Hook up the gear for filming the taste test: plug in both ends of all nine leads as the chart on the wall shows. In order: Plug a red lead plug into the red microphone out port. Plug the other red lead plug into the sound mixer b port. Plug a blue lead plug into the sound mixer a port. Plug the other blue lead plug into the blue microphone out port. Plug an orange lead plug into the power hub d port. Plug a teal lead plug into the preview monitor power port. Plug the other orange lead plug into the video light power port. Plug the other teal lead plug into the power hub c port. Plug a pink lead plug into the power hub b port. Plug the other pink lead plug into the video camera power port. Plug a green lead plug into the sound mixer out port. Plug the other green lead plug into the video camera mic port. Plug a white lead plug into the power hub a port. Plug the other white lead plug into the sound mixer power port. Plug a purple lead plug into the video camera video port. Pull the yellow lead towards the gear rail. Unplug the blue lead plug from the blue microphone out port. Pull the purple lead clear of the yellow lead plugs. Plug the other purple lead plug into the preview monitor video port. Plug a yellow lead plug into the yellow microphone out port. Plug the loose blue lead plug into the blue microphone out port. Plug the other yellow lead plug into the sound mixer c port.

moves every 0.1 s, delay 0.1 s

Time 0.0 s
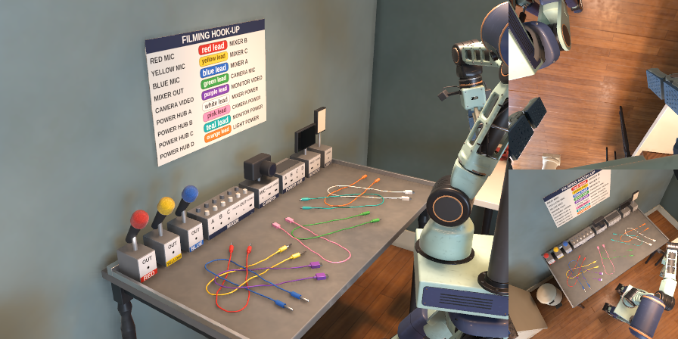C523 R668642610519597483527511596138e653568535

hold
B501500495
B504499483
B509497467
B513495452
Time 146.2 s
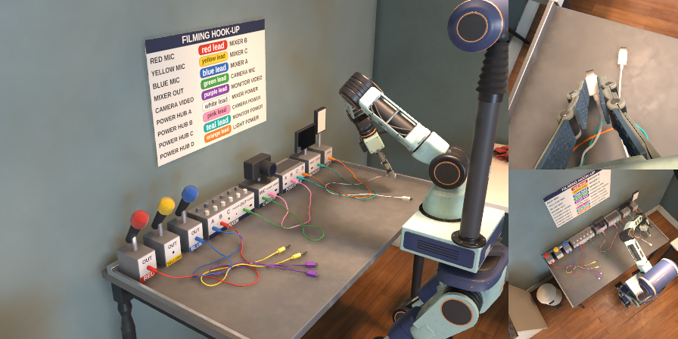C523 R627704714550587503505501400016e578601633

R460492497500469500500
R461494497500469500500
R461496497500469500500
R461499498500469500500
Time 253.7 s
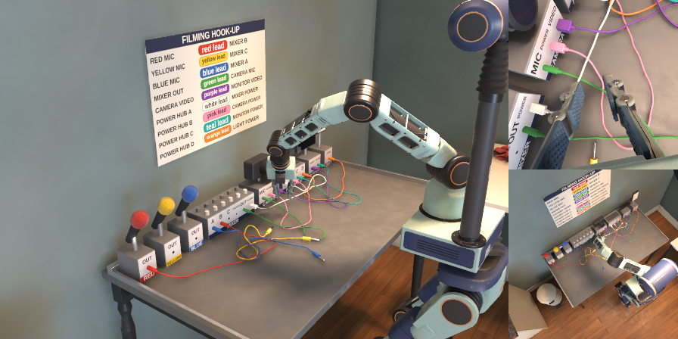C523 R520705664511585552598500479032e570602578

R475508450509517497500
R476512453508517497500
R479514458506515498500
R485516468504511498500
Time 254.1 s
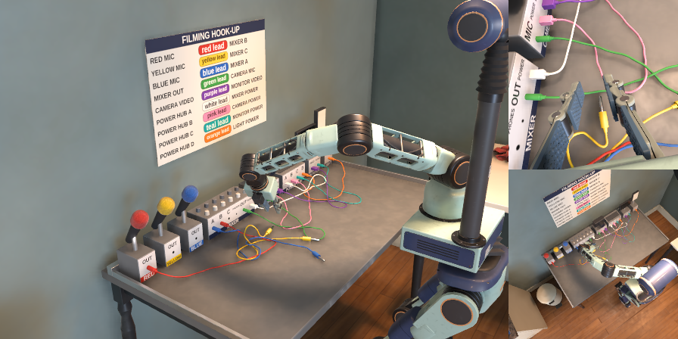C523 R509709643528577557590501456032e562621567

R492514483501506499500
R497510494500503500500
R499504499
hold
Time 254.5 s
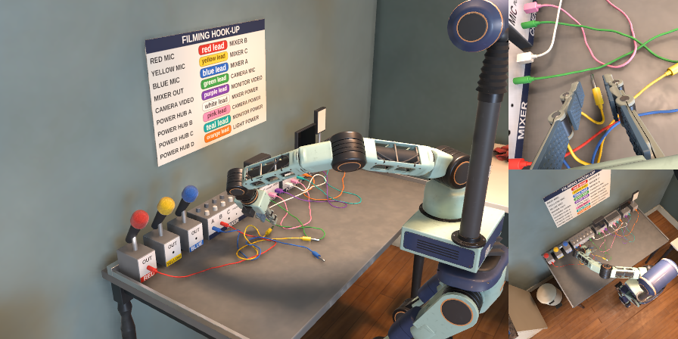C523 R507714639532575557587501450032e560628568

hold
R499503499499498500495
R498508498499497501500
R499516498499497501500
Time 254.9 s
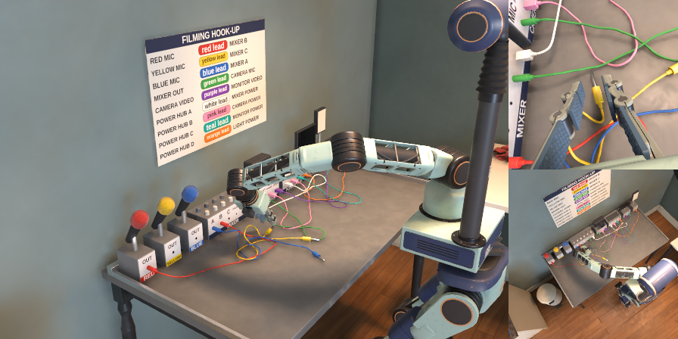C523 R506715638530576557588501452027e560628567

R500522499499498500500
R500520500499499500500
R500513500
R500506500
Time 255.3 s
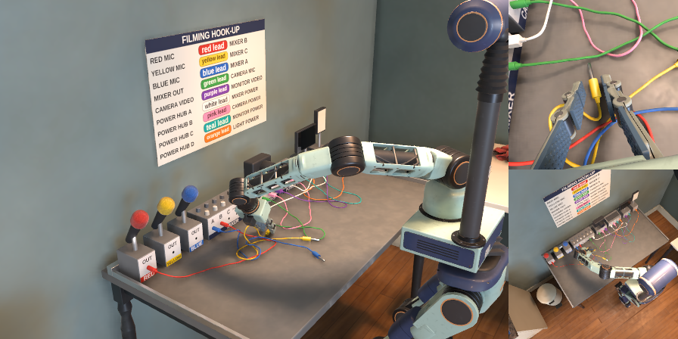C523 R506723638529577557589500454027e559631567

hold
hold
hold
R500501500500500500490
R500501500500500500490
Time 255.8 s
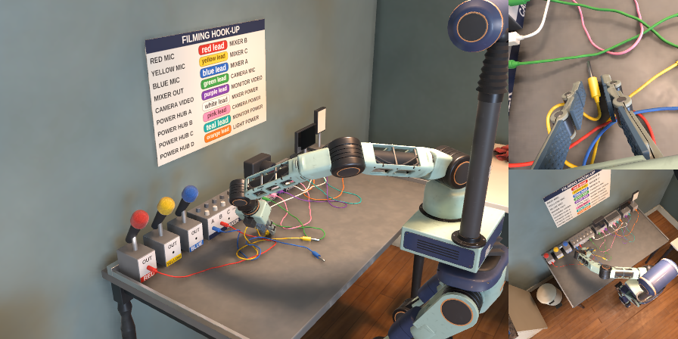C523 R506723638529577557589500454025e559632567

R500501500500500500475
R500500500
hold
hold
